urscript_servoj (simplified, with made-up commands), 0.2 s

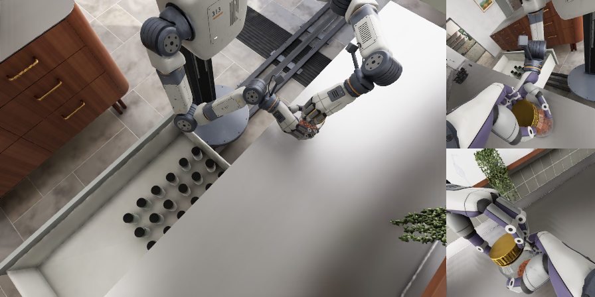R joints 14 12 -32 125 -12 -66 103, 559 -35 954, 59 70 -41, 77 -64 1, 70, tips 16 5 125, 21 91 126, 5 91 125, -12 91 121, -28 88 110. L joints 91 12 -81 63 122 -85 -69, 558 -35 1016, 0 -1 -100, 51 86 -1, 58, tips 22 -9 124, 20 -82 126, 3 -82 125, -13 -75 121, -28 -78 109. Torso joints 651. Camera 623 -508 1750, -26 23 -94, 73 68 -4
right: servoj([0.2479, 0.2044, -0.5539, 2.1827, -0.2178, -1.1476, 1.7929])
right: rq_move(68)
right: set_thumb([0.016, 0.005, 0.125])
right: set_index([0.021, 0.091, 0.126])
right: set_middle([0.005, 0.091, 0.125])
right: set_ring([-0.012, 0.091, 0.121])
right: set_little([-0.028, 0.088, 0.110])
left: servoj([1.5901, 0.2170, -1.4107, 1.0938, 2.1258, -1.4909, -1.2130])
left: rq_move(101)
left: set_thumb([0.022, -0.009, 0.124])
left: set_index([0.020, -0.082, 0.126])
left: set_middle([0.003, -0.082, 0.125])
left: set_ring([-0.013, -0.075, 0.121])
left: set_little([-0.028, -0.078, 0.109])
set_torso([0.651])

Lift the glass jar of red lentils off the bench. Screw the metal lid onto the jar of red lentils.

right: servoj([0.2490, 0.2104, -0.5530, 2.1776, -0.2026, -1.1416, 1.7882])
right: rq_move(107)
right: set_thumb([0.015, 0.050, 0.115])
right: set_index([0.021, 0.065, 0.124])
right: set_middle([0.005, 0.077, 0.124])
right: set_ring([-0.012, 0.084, 0.121])
left: servoj([1.5930, 0.1107, -1.3988, 0.9194, 2.1458, -1.6958, -1.4848])
left: rq_move(142)
left: set_thumb([0.015, -0.054, 0.111])
left: set_index([0.020, -0.056, 0.121])
left: set_middle([0.005, -0.067, 0.122])
left: set_ring([-0.012, -0.071, 0.121])
